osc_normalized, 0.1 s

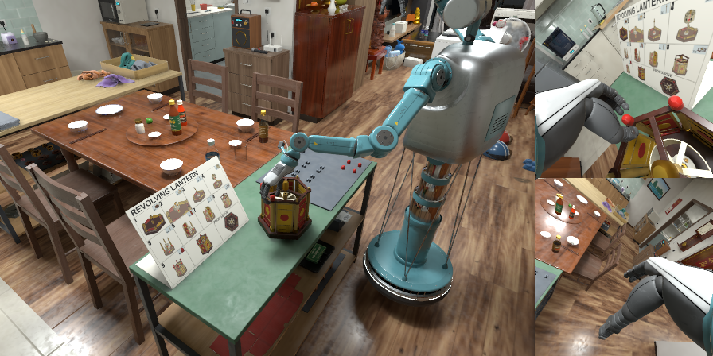R 460 -109 691, 0 0 -100, 100 0 0, 96, tips 15 -12 123, 21 106 124, 4 106 125. L 212 814 191, 6 0 -100, 9 -100 1, 37, tips 15 -21 124, 21 -73 125, 4 -73 126. Base. Camera -550 1433 927, 65 -51 -55, -62 -79 0

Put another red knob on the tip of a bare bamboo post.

[0.000, 0.000, 0.000, 0.000, 0.000, 0.000, -1.00, 0.000, 0.000, 0.000, 0.000, 0.000, 0.000, 0.000, 0.000, 0.000, 0.000, 0.000, 0.093, 0.000, 0.000, 0.000, 0.22, 0.000, 0.000, 0.000, 0.000, 0.000, 0.000, 0.000, 0.000, 0.000, 0.000, 0.000, 0.000]
